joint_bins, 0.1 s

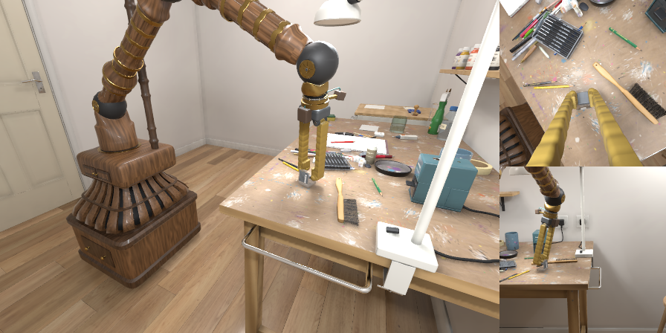R joints -83 49 73 17 62 -77, 61 1041 51, -26 -1 -96, 45 88 -13, 31. Camera 741 1179 352, -81 -43 -40, -47 88 0

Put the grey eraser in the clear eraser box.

128 128 128 129 127 126 48
